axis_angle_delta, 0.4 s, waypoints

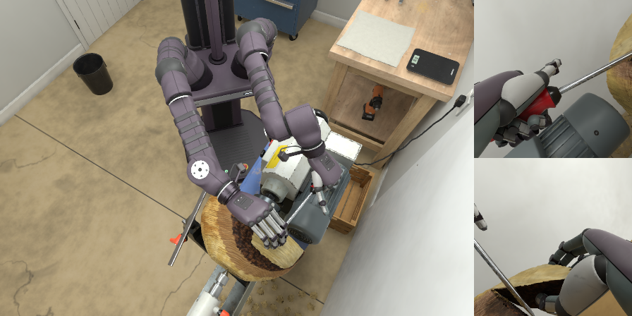R 924 -30 1256, 65 32 -69, 49 51 71, 30, tips 15 16 140, 21 63 141, 4 60 141, -12 56 136, -28 58 121. L 810 141 1171, 16 -6 -99, -86 -50 -11, 0, tips 71 -110 88, 21 -24 67, 5 -26 56, -11 -25 50, -26 -26 64. Camera 1102 -147 2053, -47 9 -88, 24 97 -3

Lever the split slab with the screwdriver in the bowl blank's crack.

right position: -1.1 -1.0 0.7; rotation: 0.70 -0.71 0.03 5.6; gripper: 1.5; thumb: 0.3 3.9 -1.3; index: -0.2 -2.3 -0.8; middle: 0.0 -1.4 -0.6; ring: 0.1 -0.5 -0.2; little: 0.0 0.0 0.0
left position: -0.6 -0.4 1.0; rotation: 0.84 -0.53 0.13 4.6; thumb: 0.0 0.0 0.0; index: 0.0 -0.3 -0.3; middle: 0.0 -0.3 0.1; ring: -0.1 -0.1 -0.2; little: 0.0 -0.2 -0.3
